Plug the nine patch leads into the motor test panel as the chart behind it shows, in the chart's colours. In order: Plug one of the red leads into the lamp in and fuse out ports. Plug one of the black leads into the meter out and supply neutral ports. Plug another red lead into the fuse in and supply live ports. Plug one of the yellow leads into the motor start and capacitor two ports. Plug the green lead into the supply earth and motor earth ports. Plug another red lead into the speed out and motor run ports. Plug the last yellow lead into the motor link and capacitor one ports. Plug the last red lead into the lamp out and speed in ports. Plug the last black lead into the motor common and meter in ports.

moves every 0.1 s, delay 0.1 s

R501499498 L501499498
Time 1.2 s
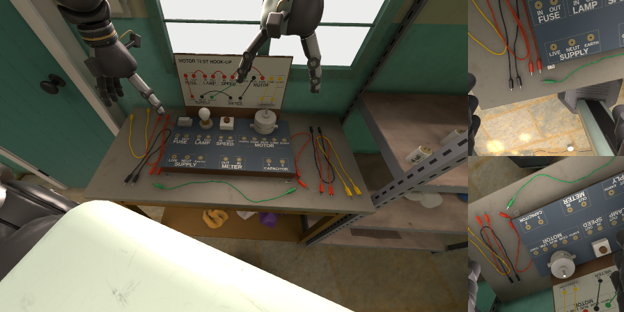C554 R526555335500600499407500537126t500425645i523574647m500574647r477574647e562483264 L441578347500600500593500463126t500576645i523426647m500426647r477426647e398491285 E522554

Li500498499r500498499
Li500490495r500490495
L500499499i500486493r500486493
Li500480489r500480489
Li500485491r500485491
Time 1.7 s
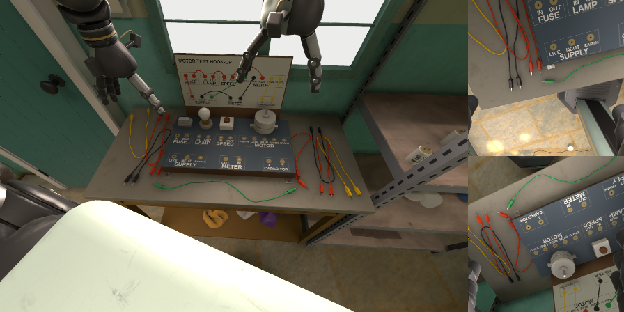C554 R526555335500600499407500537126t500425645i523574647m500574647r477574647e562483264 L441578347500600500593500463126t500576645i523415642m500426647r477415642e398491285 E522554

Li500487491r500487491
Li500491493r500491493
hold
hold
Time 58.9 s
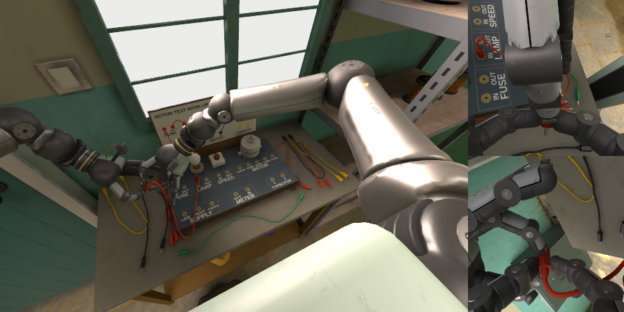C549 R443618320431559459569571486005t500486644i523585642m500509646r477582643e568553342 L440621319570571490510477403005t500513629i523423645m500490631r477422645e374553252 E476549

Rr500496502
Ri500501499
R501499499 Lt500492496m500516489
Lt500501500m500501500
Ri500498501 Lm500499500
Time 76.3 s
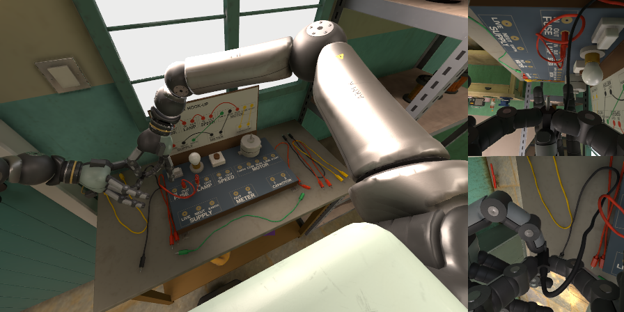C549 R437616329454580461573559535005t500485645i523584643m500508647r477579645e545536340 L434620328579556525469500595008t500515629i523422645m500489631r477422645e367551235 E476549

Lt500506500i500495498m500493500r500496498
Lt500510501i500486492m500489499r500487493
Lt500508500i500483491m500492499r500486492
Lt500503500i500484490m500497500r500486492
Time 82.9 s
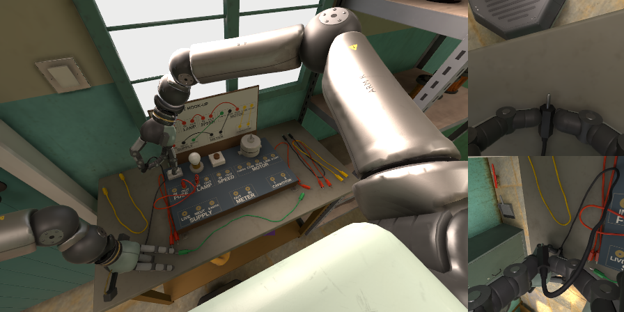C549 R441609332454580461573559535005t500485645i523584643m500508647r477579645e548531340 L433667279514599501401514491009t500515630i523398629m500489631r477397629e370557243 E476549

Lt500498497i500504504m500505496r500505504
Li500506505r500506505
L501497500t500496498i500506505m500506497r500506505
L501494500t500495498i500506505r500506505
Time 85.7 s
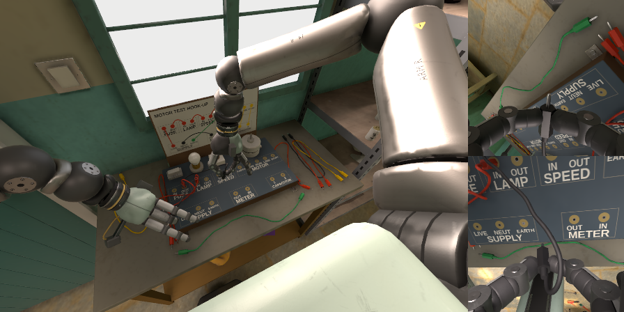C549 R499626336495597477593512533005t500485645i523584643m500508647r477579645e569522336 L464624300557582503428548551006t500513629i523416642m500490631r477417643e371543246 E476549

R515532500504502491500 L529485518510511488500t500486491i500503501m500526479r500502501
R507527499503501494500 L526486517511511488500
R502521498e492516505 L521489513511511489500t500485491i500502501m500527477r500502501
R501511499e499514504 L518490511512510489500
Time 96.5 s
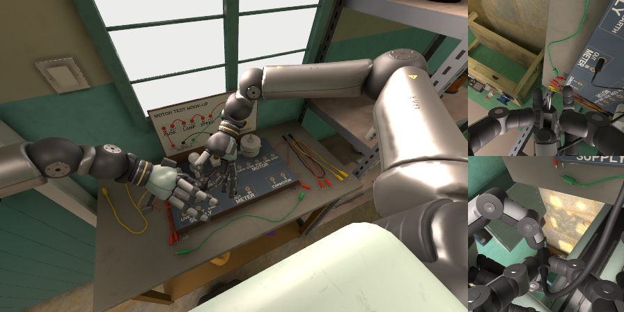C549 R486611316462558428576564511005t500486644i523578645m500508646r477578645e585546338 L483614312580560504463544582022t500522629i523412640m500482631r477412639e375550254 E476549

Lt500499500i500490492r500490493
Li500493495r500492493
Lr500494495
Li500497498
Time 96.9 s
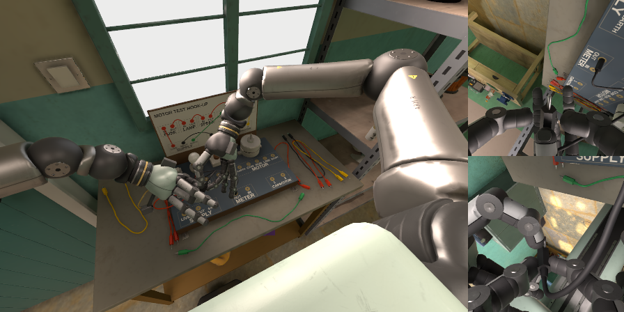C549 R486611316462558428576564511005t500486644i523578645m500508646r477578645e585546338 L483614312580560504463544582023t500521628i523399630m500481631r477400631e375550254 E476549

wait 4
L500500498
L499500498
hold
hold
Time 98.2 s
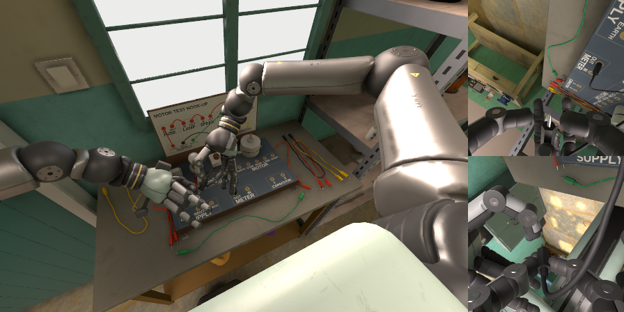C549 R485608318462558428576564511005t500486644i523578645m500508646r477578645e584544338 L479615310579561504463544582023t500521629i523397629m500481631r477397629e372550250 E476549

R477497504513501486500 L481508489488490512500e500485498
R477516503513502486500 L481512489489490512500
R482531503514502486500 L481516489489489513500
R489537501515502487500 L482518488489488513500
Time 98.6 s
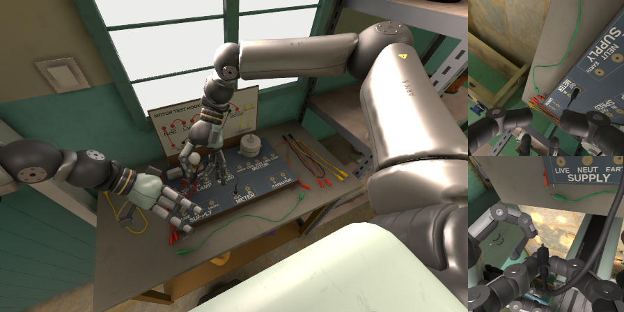C549 R476609321475578442588543520005t500486644i523578645m500508646r477578645e566535341 L470620306567574503443548566023t500521629i523397629m500481631r477397629e372544248 E476549

R494539499515503487500e464497501 L484521488490488513500
R497538498515503487500e464498500 L485522489491488512500
R498536498515503488500e464501499 L486523490491487512500
R498533498515503488500e462502497 L487524490492487513500
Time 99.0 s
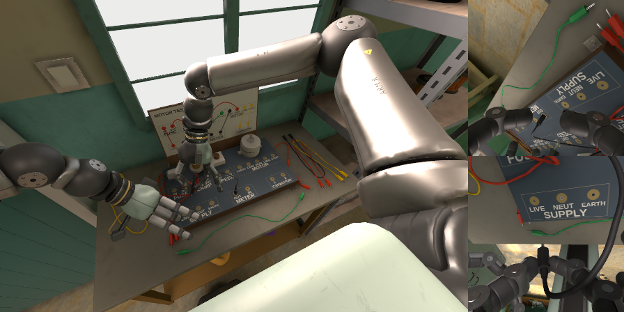C549 R474624322488590459594523523005t500486644i523578645m500508646r477578645e555534341 L463628301554584503426545549023t500521629i523397629m500481631r477397629e373544249 E476549

R499529499516504488500 L488525491493487513500
R499525499515504490500 L490524492493487512500
R500523498510502493500 L491525492494486513500
R501519498 L493525493495485513500e515501522
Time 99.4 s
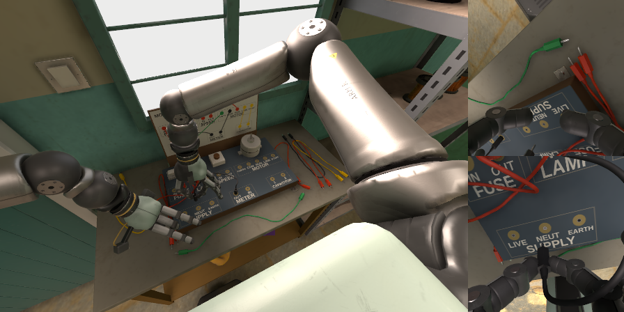C549 R473638322503598480598502521005t500486644i523578645m500508646r477578645e540535339 L457639298537593501411535528023t500521629i523397629m500481631r477397629e376545254 E476549

R502511500 L496524495495485513500e516503524
L497522497496485513500e520506526
R501500499 L498520497497485513500
L499518497498486512500
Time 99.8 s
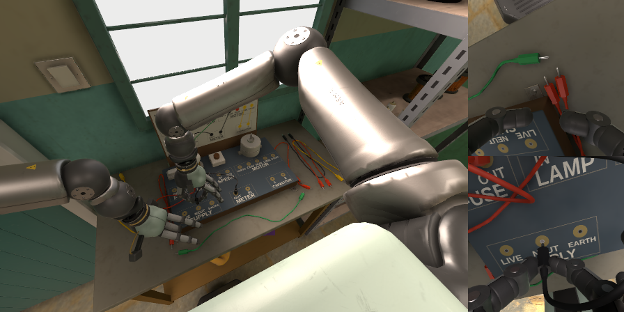C549 R473643322505598483598498521005t500486644i523578645m500508646r477578645e536538339 L454650296519598501402519505023t500521629i523397629m500481631r477397629e382546263 E476549

L500520497499492508500
L499520498
L499512499
L500503499500500500500
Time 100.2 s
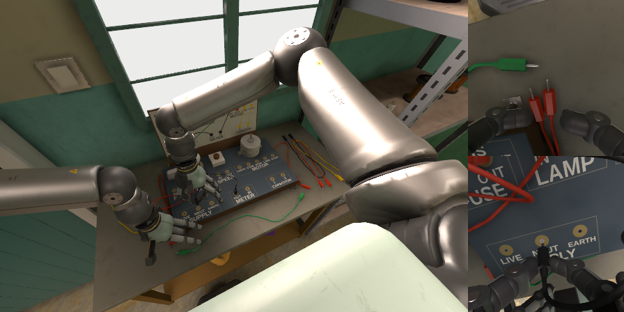C549 R473644321505598483598498521005t500486644i523578645m500508646r477578645e536538339 L453659295507600500401507492023t500521629i523397629m500481631r477397629e388551270 E476549

hold
hold
hold
hold
L501499500
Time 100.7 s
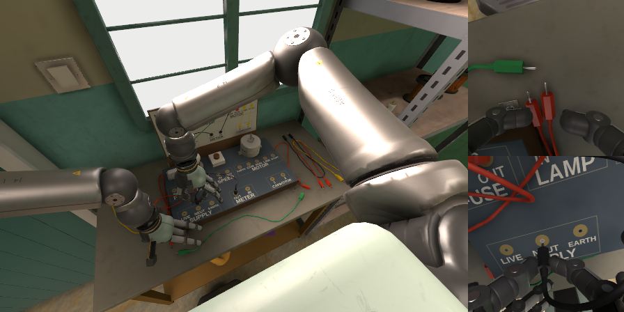C549 R473644321505598483598498521005t500486644i523578645m500508646r477578645e536538339 L453660295507600500401507492023t500521629i523397629m500481631r477397629e389551271 E476549

hold
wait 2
R501501498 L502505499500499500500
R500503497500500499500 L503511499
R500504496 L502513499
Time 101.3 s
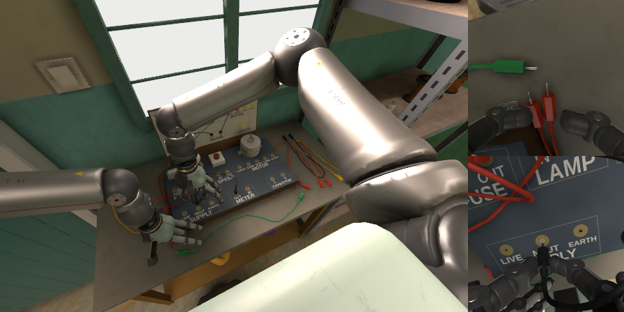C549 R473644321506598483598498521005t500486644i523578645m500508646r477578645e535538339 L453662295507600500401507491023t500521629i523397629m500481631r477397629e389553271 E476549

R500504497500500499500 L501511500
R501503498500500499500 L501508499
L501506499
hold
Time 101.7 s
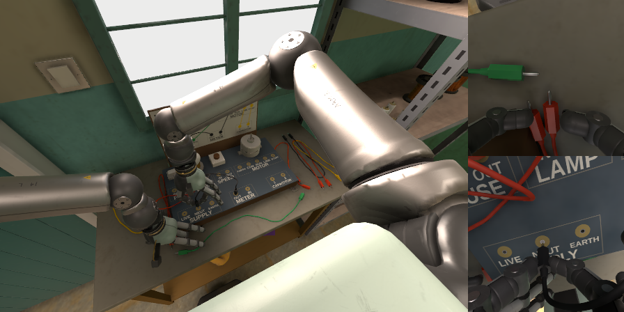C549 R473646320507598483598497521005t500486644i523578645m500508646r477578645e534539339 L454665295507600500401507491022t500521629i523397629m500482629r477397629e390556272 E476549

R500499499
Lm500498504
Lm500497504
L498503499m500497505
R500501499 L498505498
R500502499 L497507498m500497506
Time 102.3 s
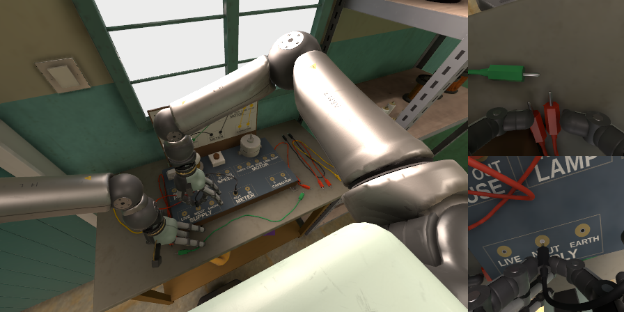C549 R473646320507598483598497521005t500486644i523578645m500508646r477578645e534539339 L454666296507600501401507491021t500521629i523397629m500482628r477397629e389556272 E476549

R500503500 L497508498m500496506
R499503500 L496508498t500498500m500498505
R499505500 L496508498499499501500t500495500m500502504
R500506500 Lm500501504
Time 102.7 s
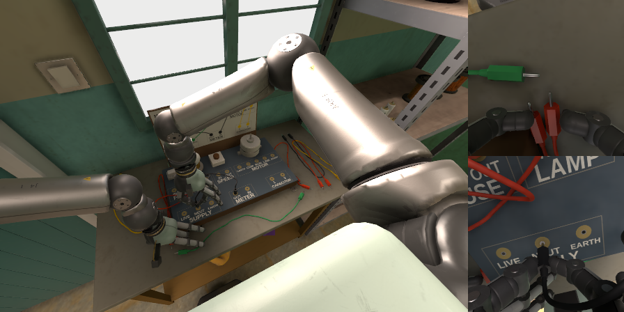C549 R472647321507598483598497521005t500486644i523578645m500508646r477578645e533540339 L453666296508600501401508492021t500521629i523397629m500482627r477397629e389557272 E476549

R500506500 Lt500495500
R501508499 Lm500500505
R501510499 Lt500497500m500500505
R500509500 Lt500497500
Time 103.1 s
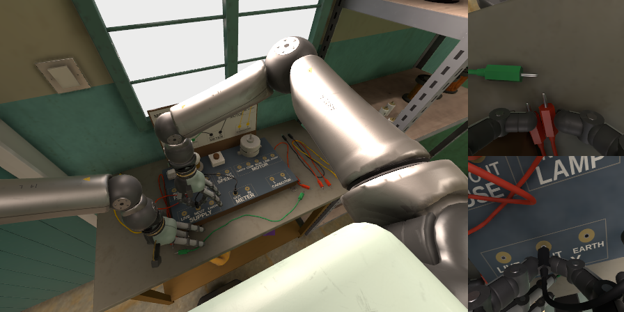C549 R472649321507598483598497521005t500486644i523578645m500509646r477578645e532542339 L453666296508600501401508491013t500516629i523397629m500485625r477397629e389557272 E476549

R501511500 Lt500496500
R501513499 Lt500501500
hold
hold
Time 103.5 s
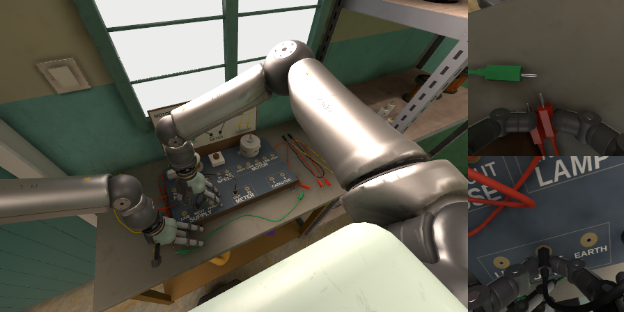C549 R472651321507598483598497521005t500487643i523578645m500509646r477578645e532543340 L453667296508600501401508491012t500515630i523397629m500485625r477397629e388557272 E476549

Lt500499499m500496505
Lt500497498i500502501m500498504r500503503
Lt500495497i500506505m500500503r500506505
Lt500496498i500506505r500506505
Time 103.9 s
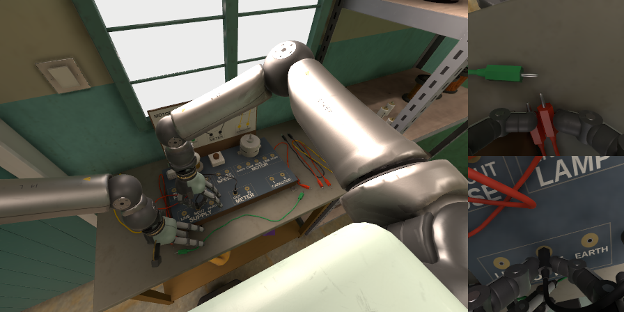C549 R472651321507598483598497521005t500487643i523578645m500509646r477578645e532543340 L453667296508600501401508491012t500515629i523398630m500485625r477398629e388557272 E476549

L498503498i500506505r500506505
L498500498i500506505r500506505
L499497498i500507505r500507505e501494502
L500493499i500507505m500500503r500507505
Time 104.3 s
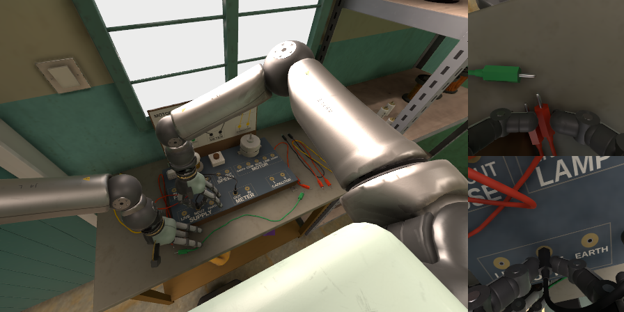C549 R472651321507598483598497521005t500487643i523578645m500510646r477578645e532543340 L453666296507600501401507491009t500513628i523405635m500486625r477405635e388557272 E476549

L501490500t500498500m500501502r500506504
L501489500i500505503m500502500r500506504
L500492499t500498500m500503500
Lt500500501i500486489m500500502r500485488
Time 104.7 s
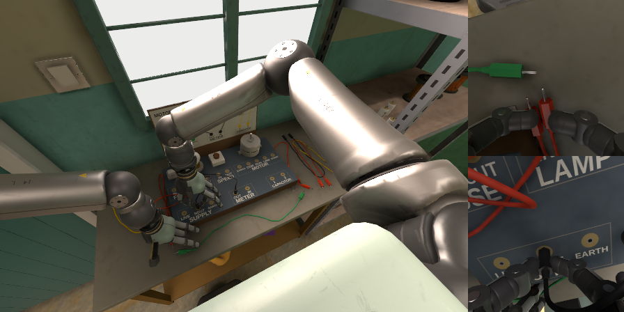C549 R472651321507598483598497521005t500487643i523578645m500510646r477578645e532543339 L453662296507600500401507491007t500511627i523412640m500486628r477412641e389553272 E476549

Lt500497501i500484488m500502502
Lm500503502
Lt500497501m500504501r500494495
L500500500t500497500m500505500
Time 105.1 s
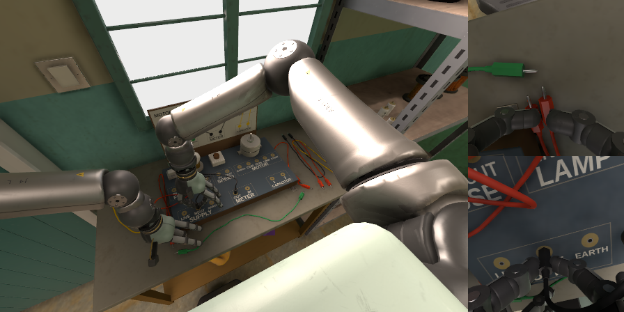C549 R472651321507598483598497521005t500487643i523578645m500510646r477578645e532543339 L453662295507600500401507491003t500509628i523399631m500488630r477400631e389553272 E476549

R500500500 Lt500498500m500505500
Lt500498500m500505500
Lt500499499i500501500m500503498r500501501
Lt500497498i500504503m500506496r500506505
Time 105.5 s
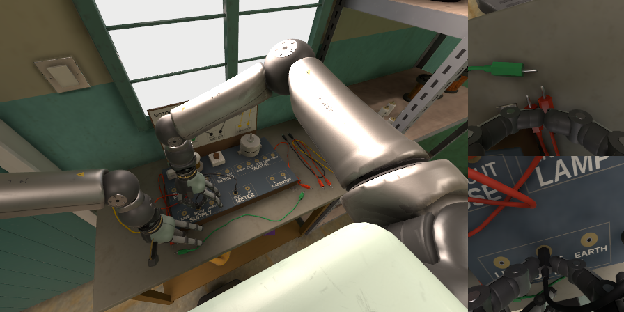C549 R472650320507598483598496521005t500487643i523578645m500510646r477578645e532542339 L453662295507600500401507491000t500507629i523398630m500492631r477397629e389552271 E476549

Lt500496498i500506505m500507496
Rt500525487m500461474 L500499499t500496498i500505504m500506497r500505504
Rt500518491i500506497m500471482r500506497 L500496499t500500499i500502502m500501498r500501501
Rt500504498i500515491m500492495r500517491 L501493499t500509500i500497498m500493499r500497497
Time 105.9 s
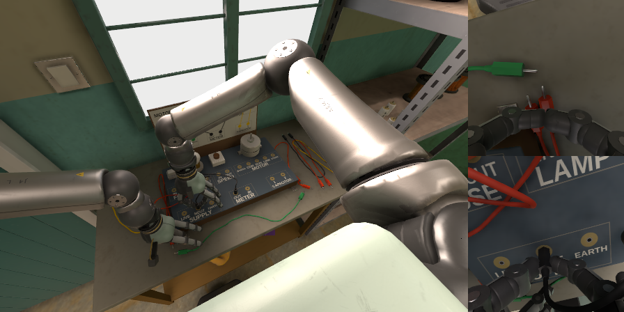C549 R472650320507598483598496521005t500487643i523578645m500509646r477578645e532542339 L453661295507600500401507491000t500507629i523403634m500493631r477403633e389552271 E476549

Rt500494501i500519489m500507500r500520488 L501495499t500514501i500494495m500488500r500495496
Rt500492502i500516489m500509501r500516489 Lt500514502m500489501r500495496
Rt500492502i500512491m500510502r500511491 L500499500t500509500
R501498499t500495501i500505496m500506501 Lt500504499i500496497
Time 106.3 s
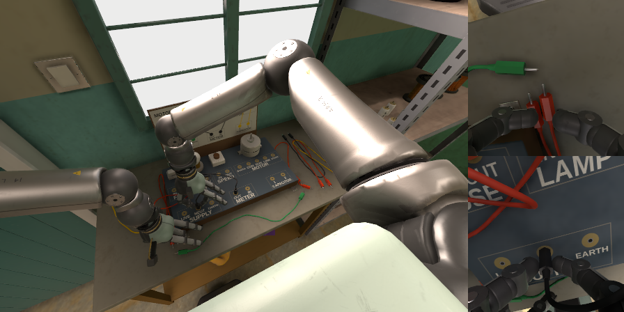C549 R472651320507598483598497521013t500483644i523597634m500515646r477596634e532543339 L453660295507600500401507490015t500517629i523400631m500484630r477398630e389551271 E476549

R501488499t500498500m500502500 Lt500501499m500499500
R501477499i500503497m500499500 Li500497497
R501468498t500501500 Li500499499
R501461498
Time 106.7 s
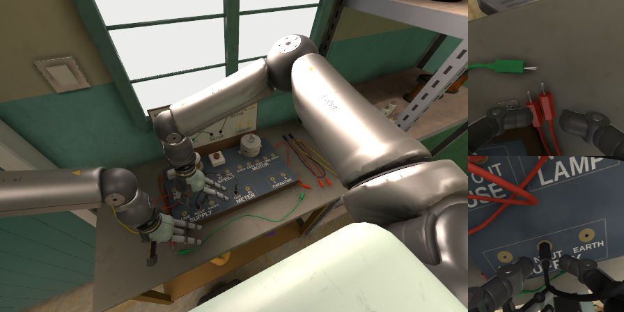C549 R473646320507598483598497521023t500479645i523601630m500520647r477602629e534540339 L453660295507600500401507491022t500521628i523397629m500481631r477397629e389551271 E476549

R501461499
R500462499
R501469499
R501475499
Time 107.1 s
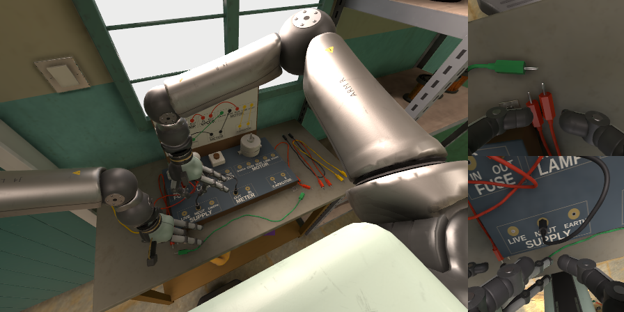C549 R472630320507598483598497521021t500480645i523603629m500519647r477602629e537530337 L453660295507600500401507491022t500521628i523397629m500481631r477397629e389551271 E476549

R501487499
hold
hold
hold
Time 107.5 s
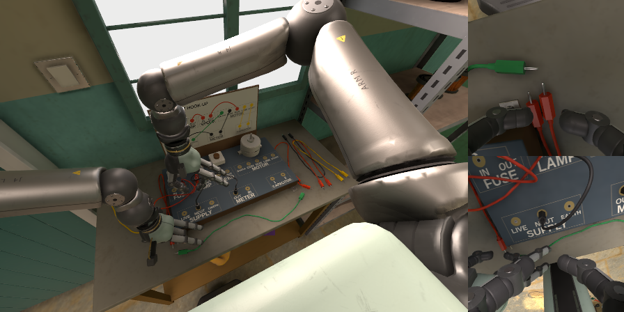C549 R473623320507598483598497521021t500480645i523603629m500519647r477603629e538526337 L453660295507600500401507491022t500521628i523397629m500481631r477397629e389551271 E476549

hold
hold
hold
R501500499
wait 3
L502502495500493501500
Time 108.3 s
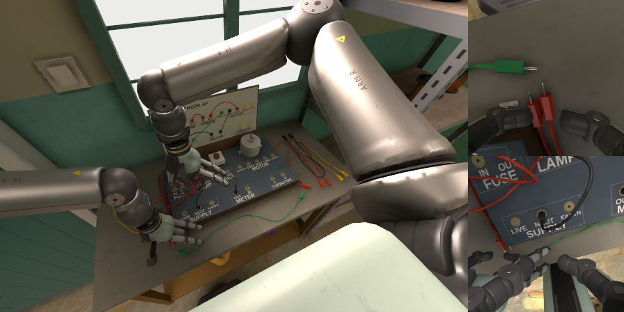C549 R473623320507598483598497521021t500480645i523603629m500519647r477603629e538527336 L453660295507600500401507491022t500521628i523397629m500481631r477397629e389551271 E476549

L503504491500485502500
L503505489500482502500
L502506490500484502500
L501508493500490502500
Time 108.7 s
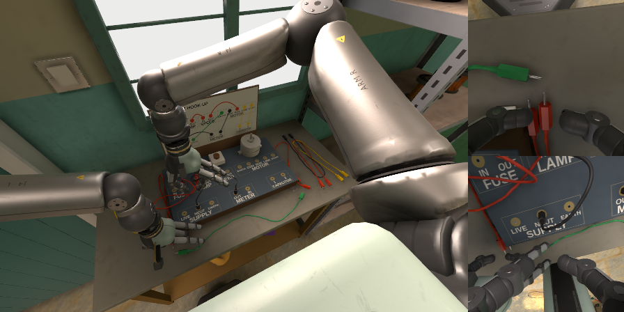C549 R473623320507598483598497521021t500480645i523603629m500519647r477603629e538527336 L453661292505600501404505473022t500521628i523397629m500481631r477397629e389554271 E476549

L501510497
L501510499
L500507499500501500500
L496504498500507500500
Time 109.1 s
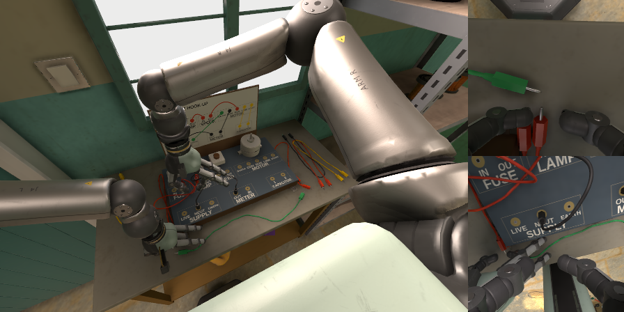C549 R473623320507598483598497521021t500480645i523603629m500519647r477603629e538527336 L454665291503600501406503465022t500521628i523397629m500481631r477397629e390557272 E476549

L491501498500512500500e493495495
L489499498500515500500e493491495
L489499498500516500500
L489499499500516500500
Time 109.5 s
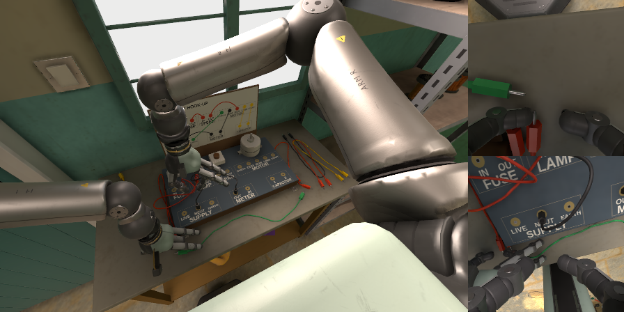C549 R473623320507598483598497521021t500480645i523603629m500519647r477603629e538526336 L450666290503600501402503479022t500521628i523397629m500481631r477397629e388556271 E476549

L488499499500515500500
L488499500500515500500
L489500501500515500500
L489500502500515500500
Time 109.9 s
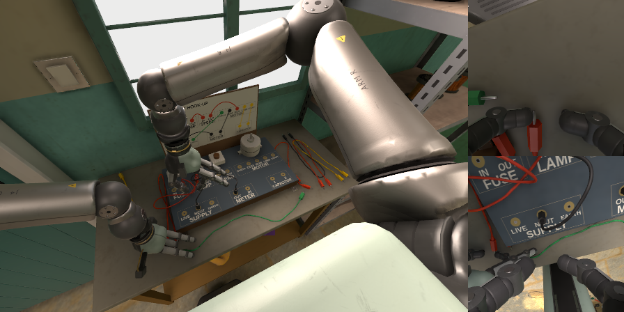C549 R473623320507598483598497521021t500480645i523603629m500519647r477603629e538526336 L445666290503600500400503503022t500521628i523397629m500481631r477397629e385554267 E476549

L490499502500514500500
L498499502500507499500
L506499501500500498500
L509499501500497498500
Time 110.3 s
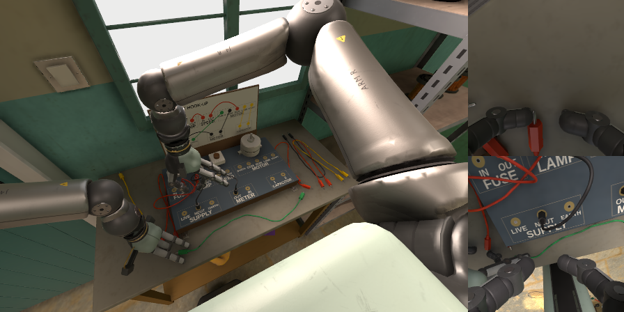C549 R473623320507598483598497521021t500480645i523603629m500519647r477603629e538526337 L442666291504600499402505520022t500521628i523397629m500481631r477397629e384553266 E476549

L509499502500497498500
L507500506
L505500508500499499500
L503499505
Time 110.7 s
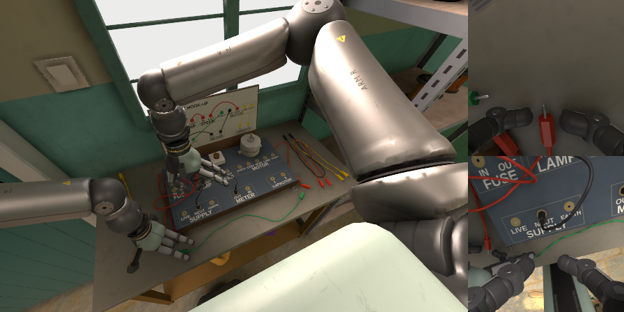C549 R473623320507598483598497521021t500480645i523603629m500519647r477603629e538526337 L445666293507600499402507517022t500521628i523397629m500481631r477397629e384553267 E476549

hold
hold
hold
L500499499499499497500
L500499499499499493500
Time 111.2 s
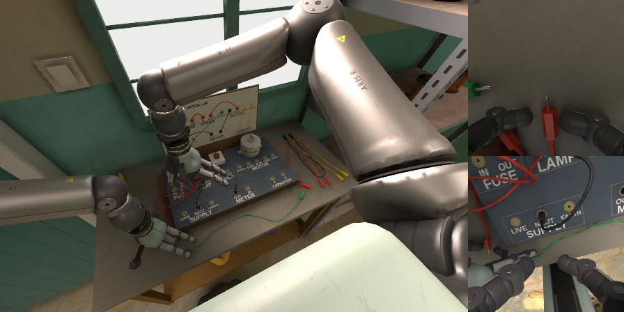C549 R473623320507598483598497521021t500480645i523603629m500519647r477603629e538526337 L446666294507600499402507517022t500521628i523397629m500481631r477397629e385554267 E476549

L500500499
L500501499e499499499
L501500499500500500500
hold
